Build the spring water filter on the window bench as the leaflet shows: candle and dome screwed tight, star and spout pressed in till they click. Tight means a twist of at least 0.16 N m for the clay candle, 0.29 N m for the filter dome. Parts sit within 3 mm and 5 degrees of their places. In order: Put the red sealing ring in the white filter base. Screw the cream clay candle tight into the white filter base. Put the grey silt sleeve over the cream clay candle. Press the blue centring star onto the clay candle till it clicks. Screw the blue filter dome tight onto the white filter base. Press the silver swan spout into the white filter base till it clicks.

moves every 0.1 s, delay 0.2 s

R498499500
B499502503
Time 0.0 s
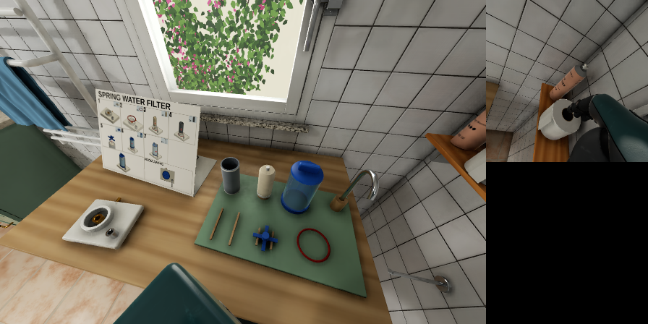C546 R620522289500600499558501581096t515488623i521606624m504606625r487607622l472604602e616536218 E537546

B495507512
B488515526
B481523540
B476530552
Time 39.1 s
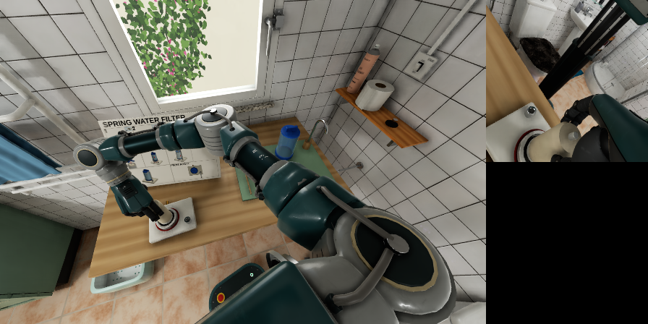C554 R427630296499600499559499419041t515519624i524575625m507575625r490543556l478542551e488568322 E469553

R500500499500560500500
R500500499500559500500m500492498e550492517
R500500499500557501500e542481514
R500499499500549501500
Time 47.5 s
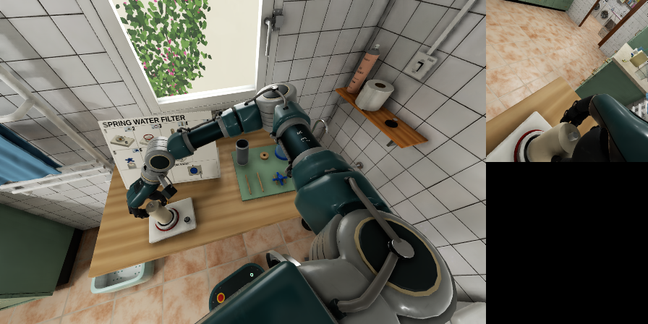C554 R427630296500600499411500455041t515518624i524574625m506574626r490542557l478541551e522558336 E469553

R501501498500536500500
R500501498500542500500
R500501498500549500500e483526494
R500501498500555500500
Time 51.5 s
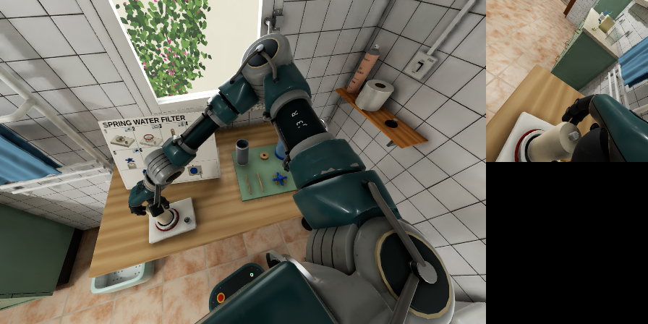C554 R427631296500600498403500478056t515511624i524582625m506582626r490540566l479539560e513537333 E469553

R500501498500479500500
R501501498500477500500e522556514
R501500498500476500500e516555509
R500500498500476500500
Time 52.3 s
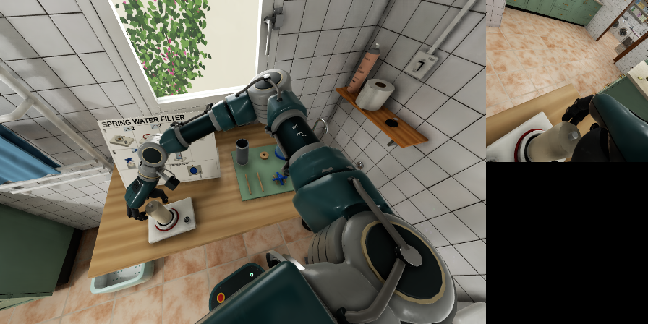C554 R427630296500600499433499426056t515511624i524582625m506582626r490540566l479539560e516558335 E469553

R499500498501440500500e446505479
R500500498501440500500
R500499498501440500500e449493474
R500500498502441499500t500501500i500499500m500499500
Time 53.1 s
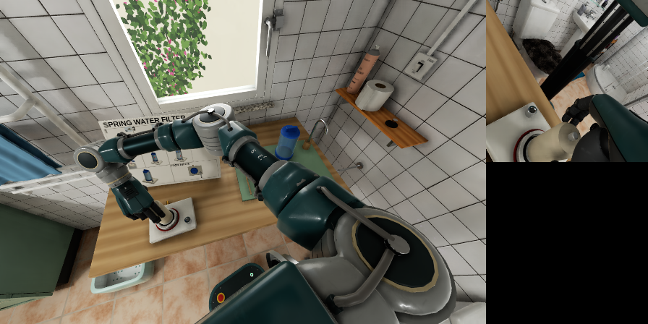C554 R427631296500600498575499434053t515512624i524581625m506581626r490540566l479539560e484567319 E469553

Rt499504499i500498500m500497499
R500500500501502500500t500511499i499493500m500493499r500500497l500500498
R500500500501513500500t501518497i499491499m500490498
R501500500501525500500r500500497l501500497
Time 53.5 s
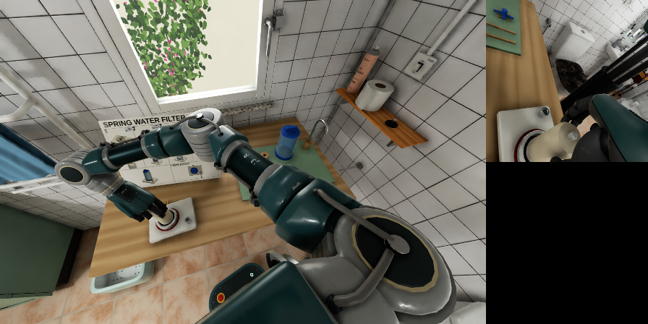C554 R427631296500600498592499460045t515516624i524576625m506576625r490540566l479539560e480566316 E469553

R501500499501538500500t502517497i499490498m500489497r500500497l501501497e520506514
R501500499500549500500r500500497
R500500500500556500500r500500497l500500498e539507523
R500500500500559501500t502518497r500500497l500500498
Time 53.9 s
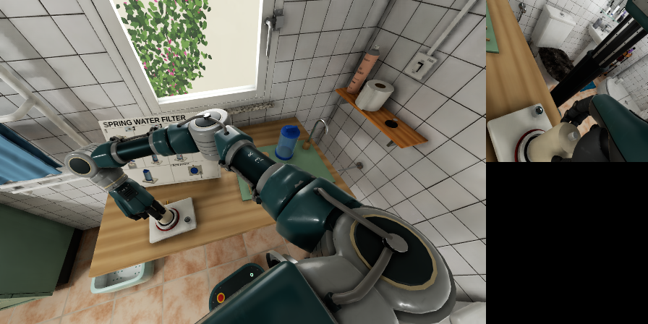C554 R427631296500600499575499434041t515518624i524575625m506575625r490540562l479539556e484568319 E469553

R501500499500559501500e551504524
R501500500500559501500r500501497l500501498
R500500500500559500500
R500500499500558501500e546493514
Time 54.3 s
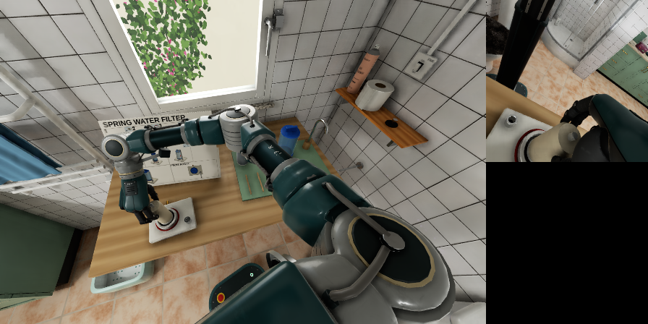C554 R427630296500600500506500400041t514518624i524574625m506574625r490540559l479540554e501571328 E469553

R500500499500552501500t504518497r499501499l500501499e537479512
R500500499500543501500
R500500499500537501500e513477505
R501500499500535501500r500501499l500501499e508473504
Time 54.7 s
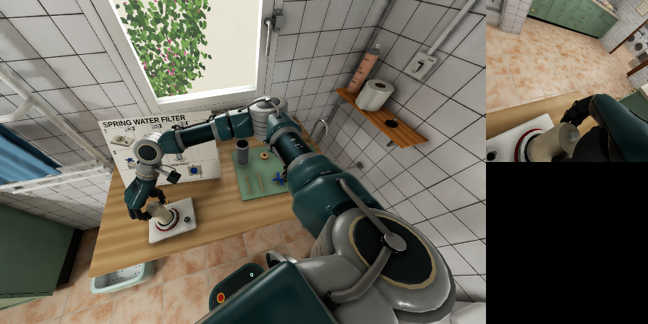C554 R427630296501600499434500425041t514518624i524574625m506574625r490541557l479541552e518567334 E469553

R501500498500534500500
R501500498500533500500
R501501498500533500500
R501501497500538500500
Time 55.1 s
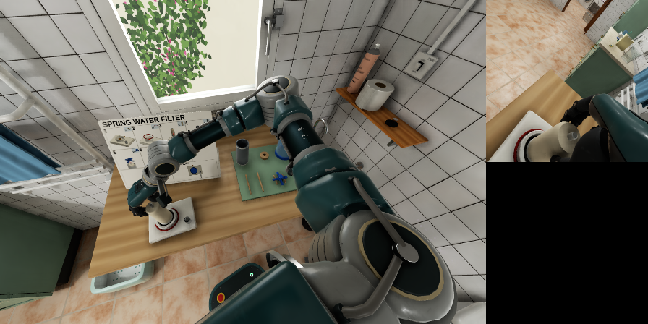C554 R427630296500600499406500466041t516518625i524575625m506574625r490542556l478542551e522557336 E469553

R500501497500546500500
R500501498500553500500
R500501498501557500500e466526488
R499501498501559500500
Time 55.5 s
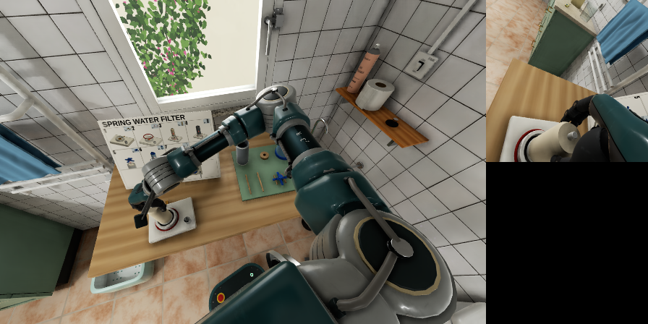C554 R427630296500600498402501518041t516518625i524575625m506574625r490542556l478542551e521564335 E469553

R499501498501559499500e452523479
R499501498500559499500
R499501498501559499500e451509475
R499501498501559499500e452491477
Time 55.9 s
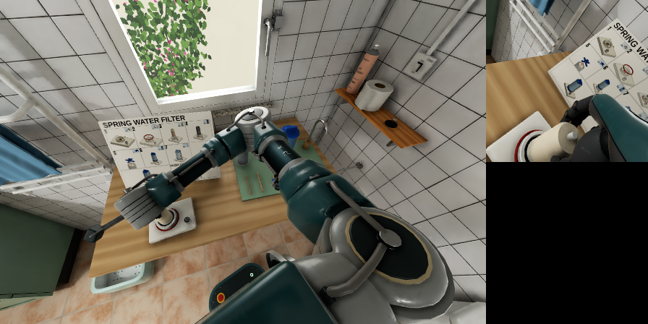C554 R427631296499600498444501583041t515518625i524574625m506574625r490542556l478542551e506575329 E469553

R499500498501559499500e453471480
R499500498500555499500t502510498i499496499m500495499e461470482
R499500498500547499500t501501500i500499500m500499500e471475485
R500500498500534499500t501499500i500501500m500501500e481483489
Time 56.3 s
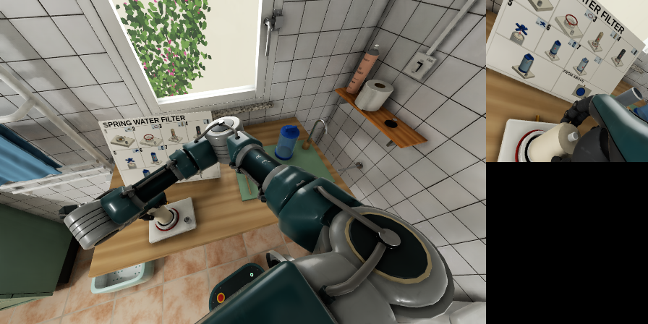C554 R427631296499600498522502598041t514518625i524574625m506574625r490542556l478542551e488574321 E469553

R500500498500519499500t501498500i500502500m500501500
R501500498499508499500t501498500i500502500m500501500
R501499498t501497500i500503500m500502500
Rt500495500i500506500m500506500r500498502l500499501
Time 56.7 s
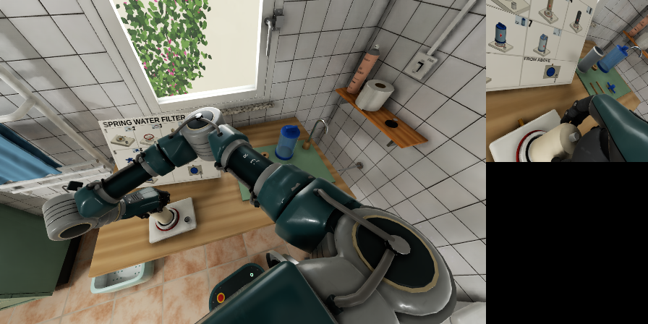C554 R427631296499600500566501575045t514516625i524575625m506576625r490542556l478542551e480566316 E469553

Rt500496500r500498506l501498505
Rt500498500r500500505l501497505
R500500499500498500500r500500504l501498505
R500500499501488500500r500500502l500500503
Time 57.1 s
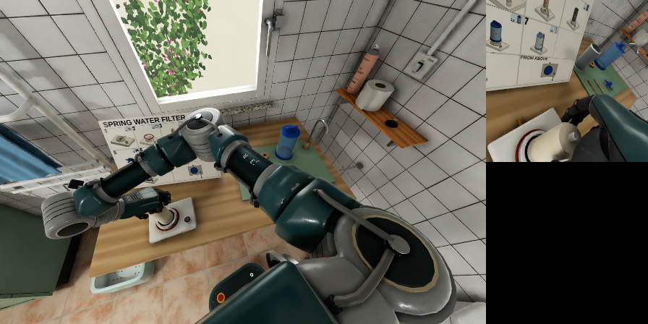C554 R427631296500600499567501574055t515511625i524582625m506582625r490540560l478540554e480566316 E469553

R500500499501474500500r500500502l500500503
R500499499500458500500r500500502
R501499499500446500500r500500502
R501499500500439500500r500500502l501500501
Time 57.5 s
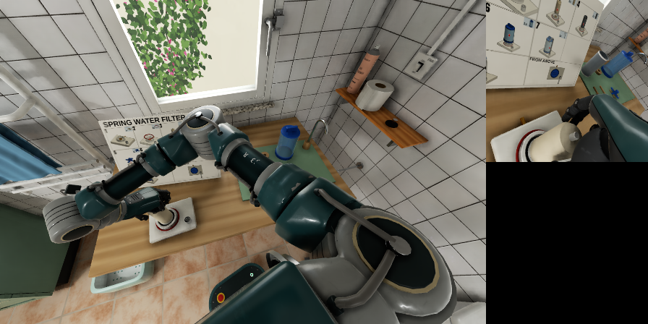C554 R427631296500600499554501584056t515511625i524582625m506582625r490541563l478540558e481565317 E469553

R501499499500438500500r500500502e534473523
R501499499500438500500
R500499499500438500500e543475521
R500500499500438501500
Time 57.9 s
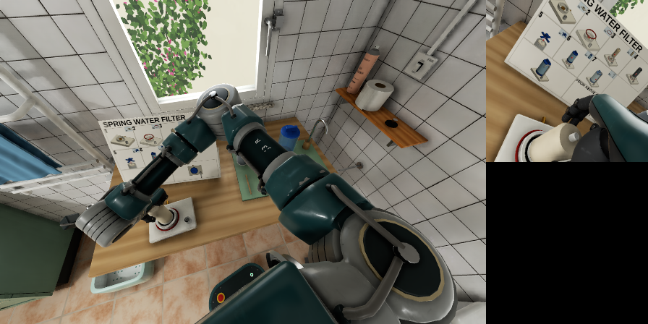C554 R427631296500600499477501597056t515511625i524582625m506582625r490541565l479539559e491556325 E469553

R500499499500439501500e543476514
R501500499499442501500
R499499499499445500500e515464499
R498498499499456501500
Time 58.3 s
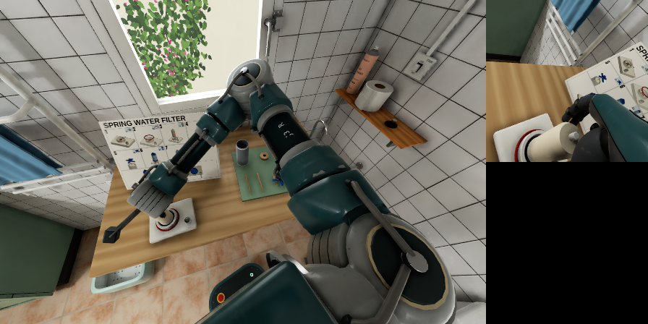C554 R427632296501600499411501546056t515511625i524582625m506582625r490541566l479539560e507547332 E469553

R497497500500472501500
R498499499499484501500
R499499500499489500500
R500500500500489500500
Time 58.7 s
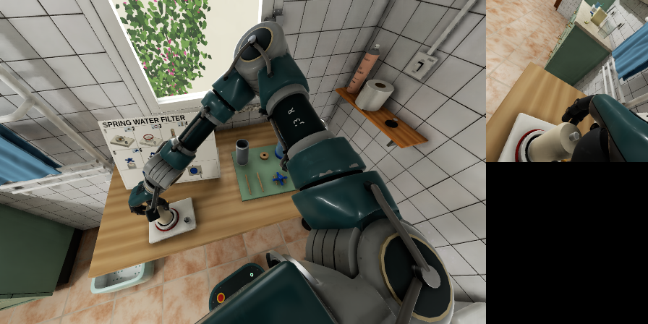C554 R427631295500600499401500486056t515511625i524582625m506582625r490541566l479539560e510533331 E469553

R499499499500489500500
R499499498500489500500
R498499499501490500500e476478478
R499500499500489500500e486491488
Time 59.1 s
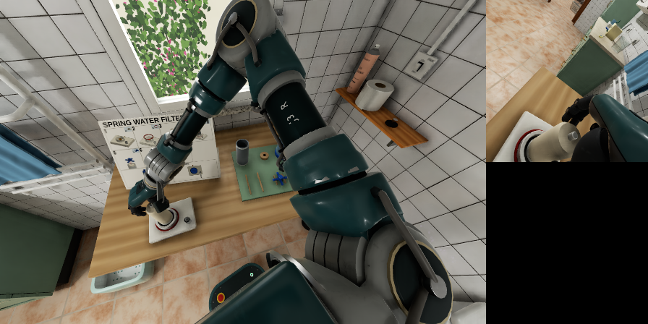C554 R427631296500600498404499470056t515511625i524582625m506582625r490541566l479539560e502523324 E469553

R501500499500489500500e495500497
R501500500500489500500
R500500498500480500500e495505500
R499500498500466500500e492512502
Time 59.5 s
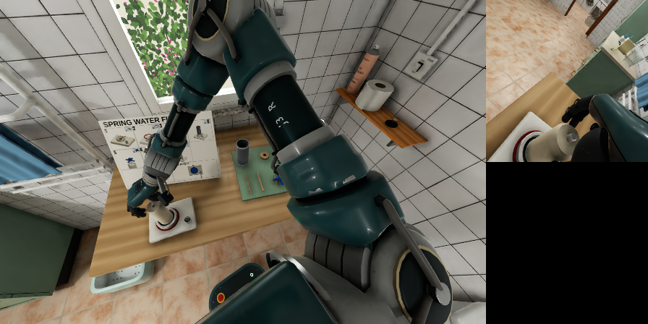C554 R427631296500600498410499456056t515511625i524582625m506582625r490541566l479539560e497517319 E469553

R499500498501455500500e493522507
R500500498501447500500e494535512
R501500499501442500500e493549514
R501501500501439499500e488558510
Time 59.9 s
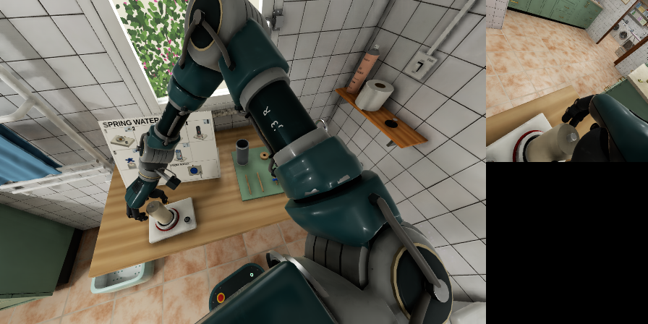C554 R427631296499600498436498423056t515511625i524582625m506582625r490541566l479539560e494521320 E469553

R501501499501438499500e481561502
R500501498501438499500e473553491
R500501498500442500500e472542485
R499500497500462500500e478517485
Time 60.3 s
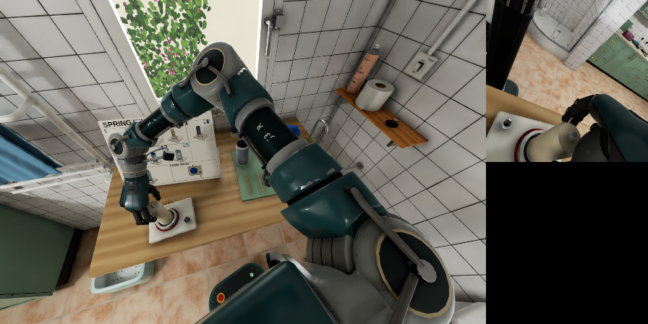C554 R427631296500600499513499401056t515511625i524582625m506582625r490541566l479539560e490542323 E469553

R499499497500484500500e483497488
Re488484490
R501499498500499500500i500499500m500499500e489482490
R500500499500491500500t500506500i500494500m500494500e489492490
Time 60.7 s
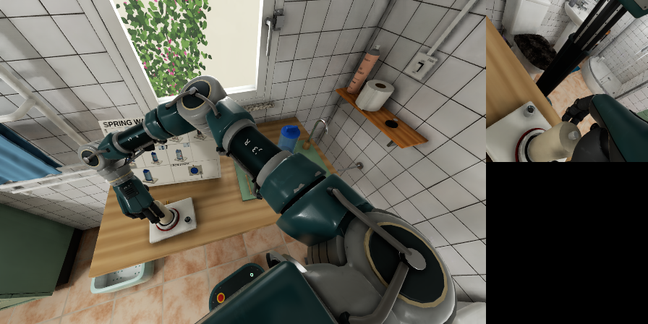C554 R427631296500600499563499422056t515511625i524582625m506583625r490541566l479539560e482550319 E469553

R500500498500478500500t500511500i500489500m500489500e490508492
R500501498500476500500t500507499i500497500m500497499e492517495
R500500498500483500500t501514497i499494499m500495498r500500497l500500498e495514497
Rt501522495i499490498m500492497e500510500
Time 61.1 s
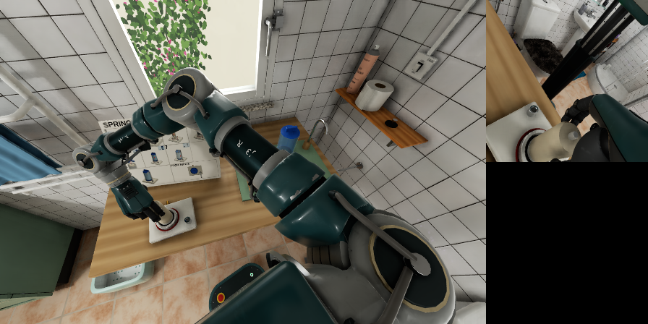C554 R427631296500600499577499436043t515517625i524576625m506576626r490541566l479539560e478549315 E469553

R501499499500501500500t501522495i499488498m500490497r500500497l501500497
R501499499501513500500t501523495i499485498m500487497r500500497e509513509
R501499498500525500500t501524494m500487497l501500498
R501500499500538500500t502524494r500500497l500500498
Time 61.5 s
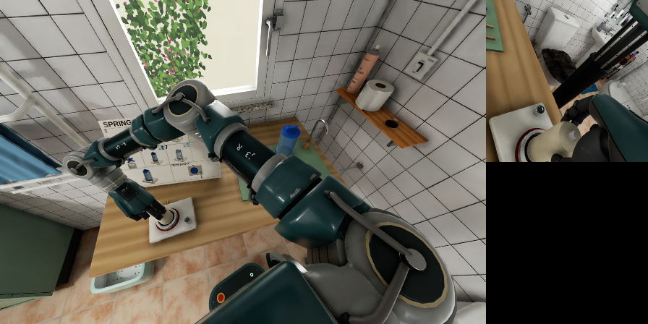C554 R427631296500600499582499442041t515520624i524576625m506576625r490541563l479539557e478551315 E469553

R500500499500550500500t502525494r500500497l500500498
R500500499500558500500
R500500499499560501500r500501497l500501498
R500500499499560501500
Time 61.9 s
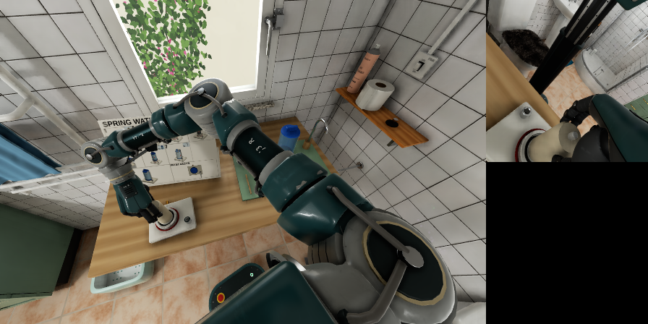C554 R427630296501600499545499411040t514519624i525575626m506575625r490541560l479539555e487553322 E469553

R500500499500560500500e551496520
R500499499500558500500t503525494r499501499l500501498
R499499499500554501500
R499499498500546501500e500447493
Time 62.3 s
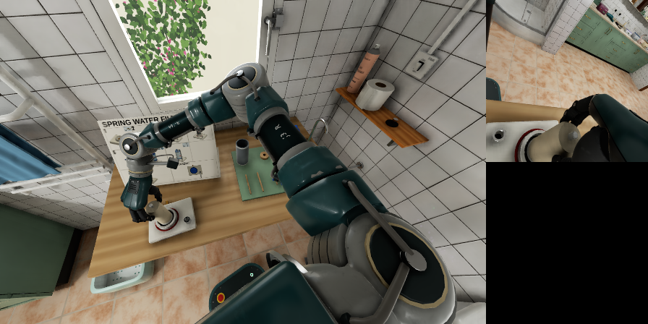C554 R427630296501600499464500407040t514519624i525575626m506575625r490541557l479540553e506550332 E469553

R499499498500531501500r500501499l500501499
R499499498500517501500
R499499498500510500500
R499499499500508500500
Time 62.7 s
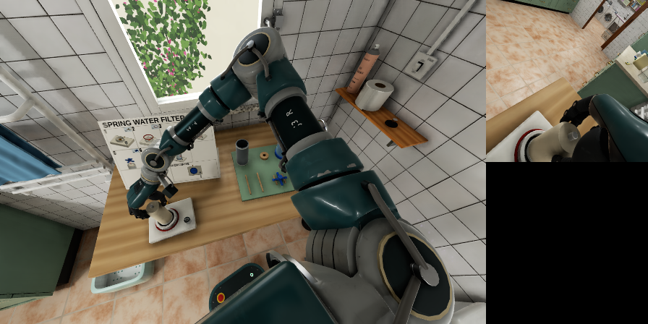C554 R427631296500600499416500446040t514519624i525574626m506574625r490542556l478541551e509534331 E469553

R499499498500508500500t504524494i498488497m500489497
R499499498500509501500
R499499498500509500500
R499499497500509500500
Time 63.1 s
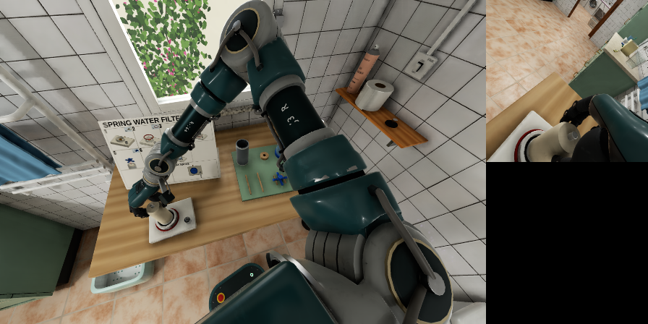C554 R427631296500600498409499458040t515519624i525574626m506574625r490543556l478542551e503524325 E469553

R499498498500508500500t503526493i498487497
R499498497500508501500e491490490
R499498498500509501500e495495494
R499498498500509500500e497496496
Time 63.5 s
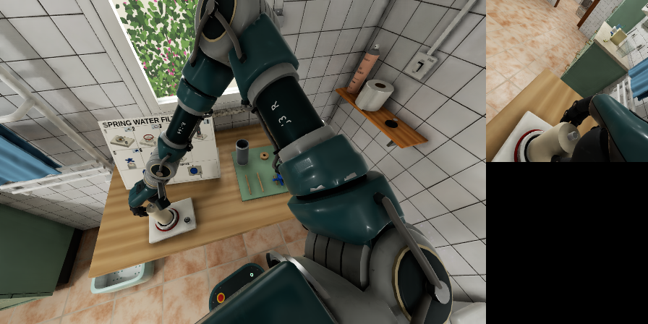C554 R427631296500600498405500468040t515519624i525574625m507574625r490543556l478542551e498518320 E469553

R499499498501509500500
R498499498500515500500e494495494
R498498498500524500500e490494490
R498498498500531500500
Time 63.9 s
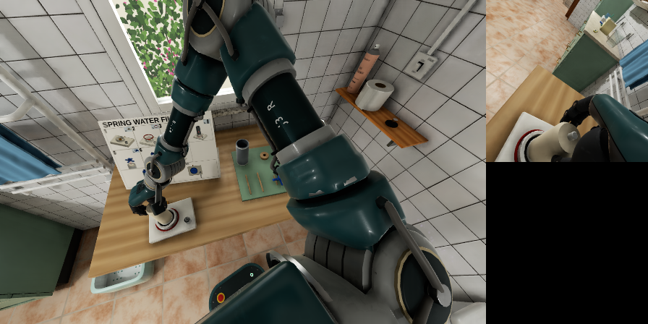C554 R427631296500600498402500480040t515519624i524574625m507574625r490543556l478542551e495515317 E469553

R498499498500536501500e484495486
R498499498500545501500e487506495
R498499499500552500500t504526494i498489498m499490497e491521506
R499499499500549499500e495531514
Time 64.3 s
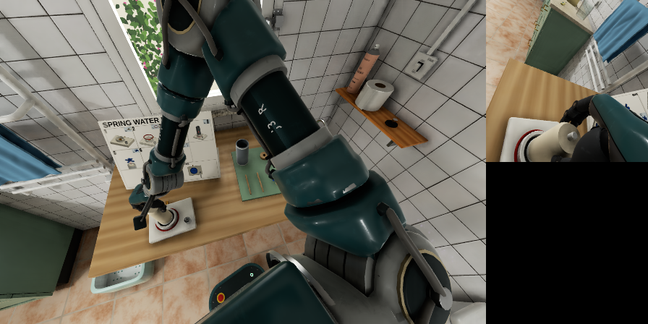C554 R427631296500600498402500520040t515518624i524574625m507574625r490543556l478542551e490512312 E469553

R499499498500538500500e498534516
R499499498500522500500
hold
Rt503524494m500491497
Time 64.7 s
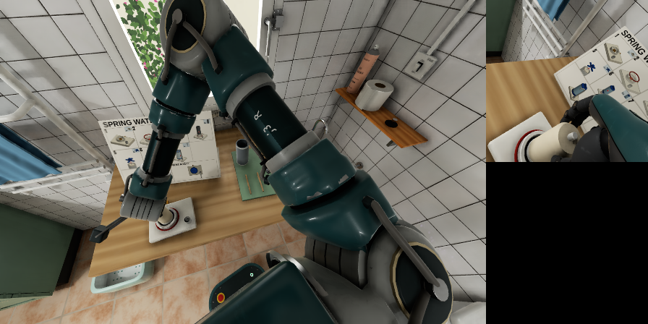C554 R427631296500600499433501574040t515518624i524574625m506574625r490543556l478542551e488522316 E469553

hold
Re502503503
R499499499500504500500e502509505
R499500499500510500500t503525494e501516507
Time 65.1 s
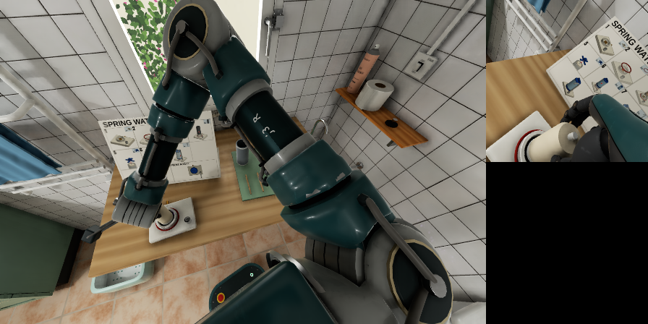C554 R427631296500600499439501579040t515518624i524574625m505574625r490543556l478542551e487524316 E469553

R499500498500515500500e500521508
R499500498500516500500e499524508
R499500499500516500500e499525507
R500500499500516500500
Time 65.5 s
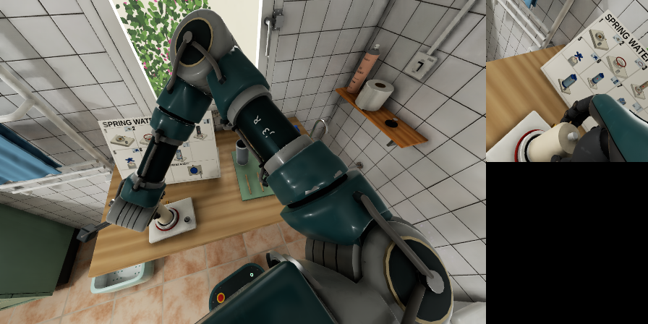C554 R427631296500600499448501585040t515519624i524574625m505574625r490543556l478542551e487529319 E469553

R500500499501517500500
R499500498501517500500
R499500498500517500500
R500500499500516500500
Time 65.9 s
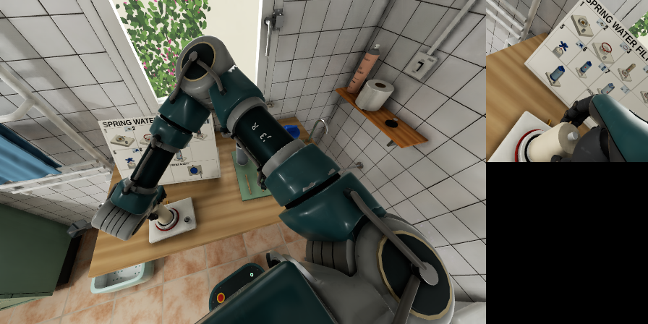C554 R427631296500600499468501595040t515519624i524574625m505574625r490543556l478542551e486536320 E469553

R500500499500516500500
R500500499500516500500
R500500499500517500500
R500500499500517500500
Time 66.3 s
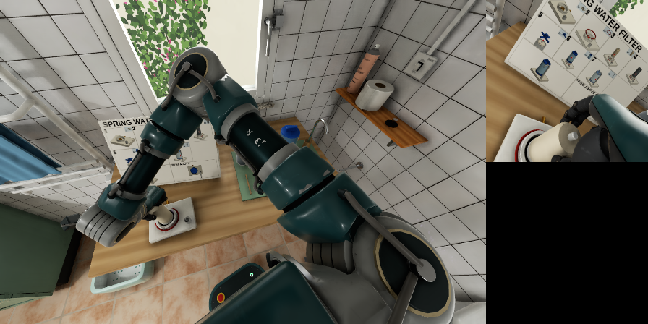C554 R427631296500600499493501600040t514519624i524574625m505574625r490543556l478542551e482540318 E469553

R500499499500514500500
R500499498500510500500
R500500499500507500500
R501499499500499500500
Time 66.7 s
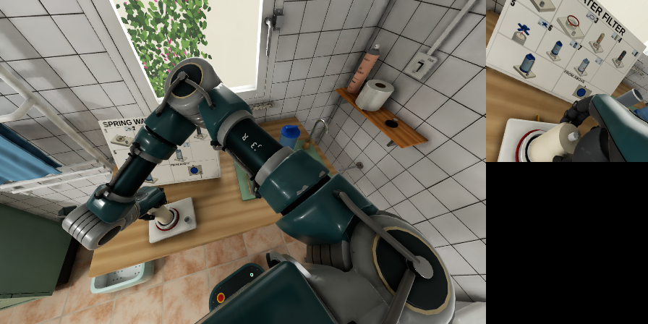C554 R427631296500600499512501599040t512519624i524574625m506575625r490543556l478542551e480543317 E469553

R501499499t508524494i498488497m500489497
hold
hold
hold
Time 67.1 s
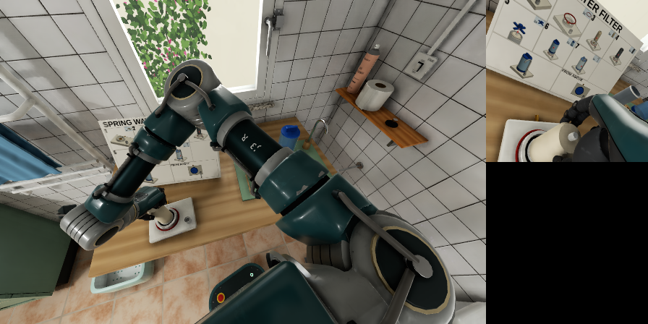C554 R427631296500600499514501599040t513519624i524574625m506575625r490543556l478542551e480543317 E469553

R500499499500499500500t505519496i498490498m500492498
R500499499500498500500t502506499i499497499m500497499e504504504
R500499499500498500500t500499500i500501500m500501500e504505504
Rt500499500i500501500m500501500e502504502
Rt500499500i500502500m500502500
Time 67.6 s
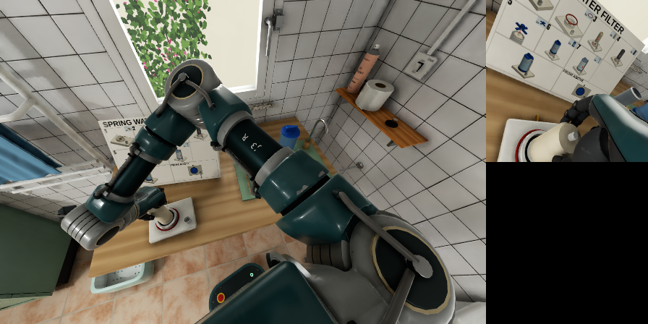C554 R427631296500600499512501599041t514519624i524575625m506575625r490543556l478542551e481543317 E469553

Rt500498500i500502500m500502500
Rt500494500i500505500m500506500r500499502l500499501
Rt501494500i500505500m500506500r500497503
Rt501496500m500504500r500498506l501498505
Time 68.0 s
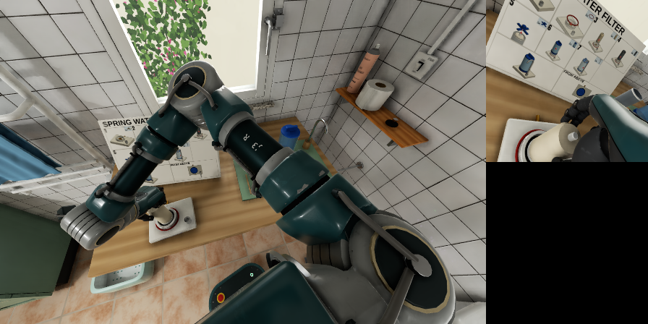C554 R427631296500600499511501599047t514516624i524577625m506578625r490543556l478542551e481544318 E469553

Rt501499500r500499504l501499504
Rt501507500i499494500m500494500r500500507l501498507
R500500499500498500500t501506500i499489500m500489500e504506504
R500500499500497500500t500505500i500495500e506509506
